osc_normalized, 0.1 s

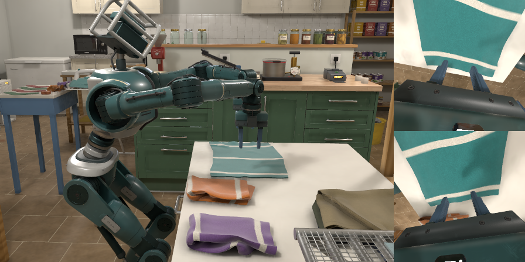R 522 -157 903, -1 -1 -100, 100 0 -1, 53. L 526 105 904, 0 0 -100, -100 0 0, 53. Base. Camera 393 -1391 1312, -5 96 -28, 100 5 0

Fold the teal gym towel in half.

[0.003, 0.003, -0.066, -0.055, -0.002, 0.008, 0.04, -0.009, 0.002, -0.068, 0.000, 0.000, 0.008, 0.04, 0.000, 0.000, 0.000]
